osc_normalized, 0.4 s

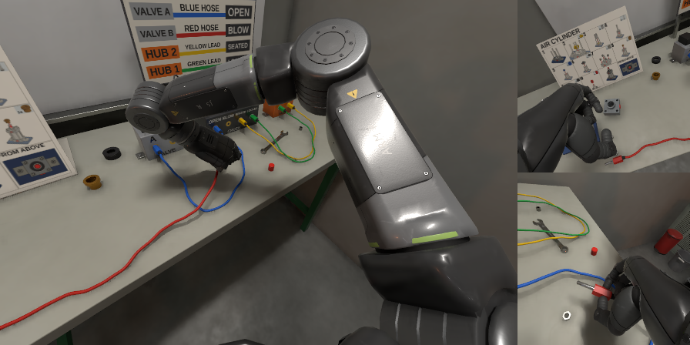R 539 -218 59, 28 -23 -93, -65 -76 -1, 4, tips 17 33 106, 18 59 108, 6 45 62, -10 43 56, -22 42 51. L 407 302 237, 5 -31 -95, -99 -17 0, 17, tips 17 -25 106, 17 -70 108, 7 -43 74, -10 -40 66, -22 -39 60. Base. Head -33 36. Camera 158 -46 432, 56 -44 -70, -54 -84 10

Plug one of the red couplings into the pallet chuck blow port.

[0.209, -0.282, 0.033, 0.027, 0.020, 0.467, 1.00, 0.003, 0.010, -0.004, 0.004, -0.008, -0.001, 0.000, 0.000, 0.000, 0.000, 0.000, 0.000, 0.000, 0.000, 0.000, 0.000, 0.000, 0.000, 0.000, 0.000, 0.000, 0.64, 0.000, 0.000, 0.000, 0.000, 0.000, 0.000, 0.000, 0.000, 0.000, 0.000, 0.000, 0.000, 0.000, 0.000, 0.000, 0.000, 0.000, 0.000, 0.000, 0.000]
